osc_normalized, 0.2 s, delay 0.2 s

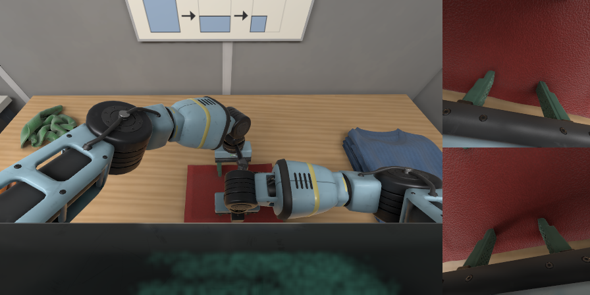R 323 -38 822, 16 1 -99, 3 -100 -1, 71. L 461 -36 820, -16 -1 -99, -3 100 0, 71. Base. Head 0 52. Camera 88 0 1434, 62 0 -79, 0 -100 0

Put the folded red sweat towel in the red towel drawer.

[0.000, 0.000, 0.000, 0.000, 0.000, 0.000, -0.29, 0.000, 0.000, -0.003, 0.000, 0.000, 0.000, -0.28, 0.000, 0.000, 0.000, 0.000, 0.000]
